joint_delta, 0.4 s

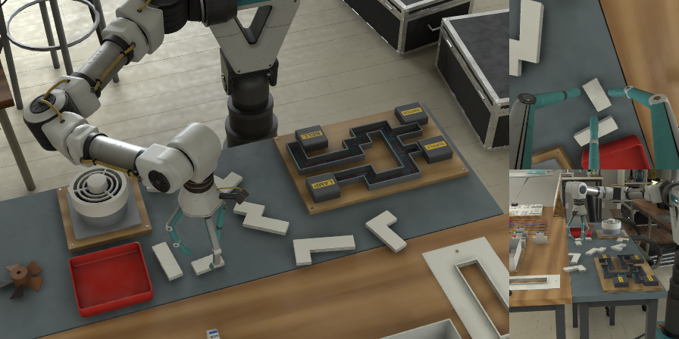R joints 79 51 -64 93 -100 104 -92, 558 -246 39, 0 0 -100, 65 -76 0, 56, tips 0 -34 200, 30 17 199, -30 17 199. Torso joints 279. Camera 1679 -414 1372, -69 17 -70, 27 96 -3

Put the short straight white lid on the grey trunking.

R481502493503488479500501t500500500i500500500m500500500
